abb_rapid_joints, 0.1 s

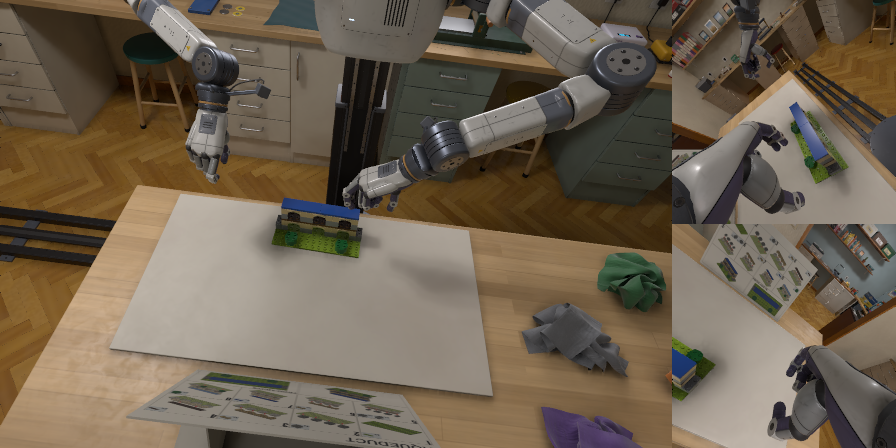R joints 6 79 -35 136 27 -61 67, 401 -309 195, 0 0 -100, 100 -4 0, 24, tips 17 19 107, 16 74 107, 7 43 74, -10 40 66, -21 39 59. L joints 83 39 -108 109 95 -36 -28, 437 37 192, 0 0 -100, 0 100 0, 70, tips 15 -4 124, 24 -90 125, 6 -89 125, -10 -41 66, -22 -39 59. Torso joints 855. Base. Camera 1040 -44 851, -63 1 -78, -9 99 9
T_ROB_R: MoveAbsJ [6.1,79.3,-35.1,136.0,27.0,-60.5,67.4], vmax, fine, tool0;
T_ROB_R: g_MoveTo 24.4;
T_ROB_R: Set_thumb [16.6,19.3,106.6];
T_ROB_R: Set_index [16.4,74.2,107.3];
T_ROB_R: Set_middle [6.6,43.2,74.1];
T_ROB_R: Set_ring [-10.1,40.0,66.4];
T_ROB_R: Set_little [-21.4,39.3,59.1];
T_ROB_L: MoveAbsJ [82.9,38.9,-107.8,108.6,94.8,-36.3,-28.2], vmax, fine, tool0;
T_ROB_L: g_MoveTo 70.3;
T_ROB_L: Set_thumb [15.2,-4.2,124.4];
T_ROB_L: Set_index [24.2,-89.6,125.2];
T_ROB_L: Set_middle [6.3,-89.4,125.3];
T_ROB_L: Set_ring [-9.8,-40.6,65.6];
T_ROB_L: Set_little [-21.7,-39.4,59.5];
Set_torso [855.2];
Set_base [0.0,0.0,0.0];

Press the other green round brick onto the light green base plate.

Stop;
